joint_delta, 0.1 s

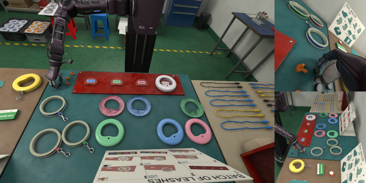R joints 87 85 -122 81 72 -21 34, 427 -541 13, 0 0 -100, 94 -34 0, 25, tips 13 20 104, 20 59 105, 5 58 105, -9 34 56, -18 33 50. Torso joints 646. Base. Camera 992 -151 648, -63 11 -77, 6 99 10

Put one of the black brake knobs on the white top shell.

R499500500499500501500485t500509500i500493500m500495500r500500499l500500500 B500500500
